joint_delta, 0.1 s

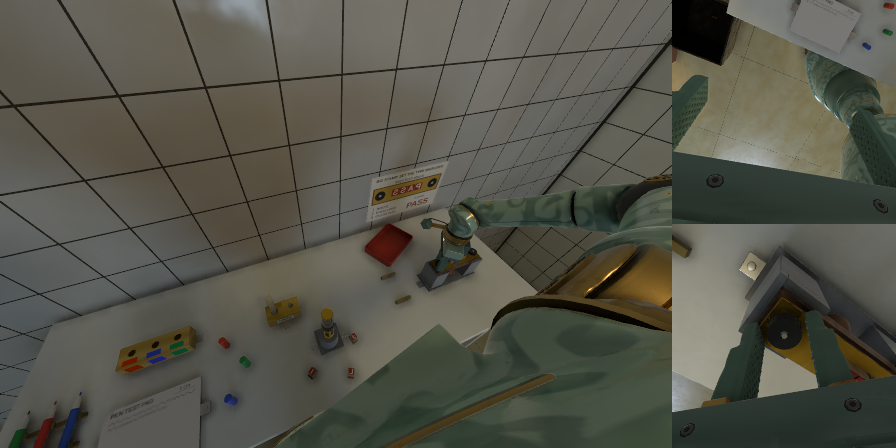R joints 3 85 -41 94 -115 59 134, 284 -544 892, 1 0 -100, 64 -77 0, 33. L joints 128 -11 72 80 -13 158 28, 341 457 1450, 0 0 -100, 0 -100 0, 110. Torso joints 449. Base. Head -31 45. Camera 102 -42 1489, 60 -37 -71, -52 -85 0

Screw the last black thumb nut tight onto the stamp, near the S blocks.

R506497497500490508428505 B500500500
